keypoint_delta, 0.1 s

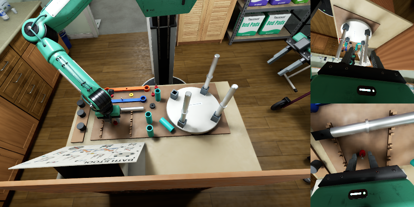R -262 724 364, 0 100 0, 100 0 4, 35. L 460 452 450, -63 77 -14, 22 0 -98, 56. Base. Camera 766, -5 84 54, 100 5 0

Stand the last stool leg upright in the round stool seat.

R501498500 L500500500 B500500500
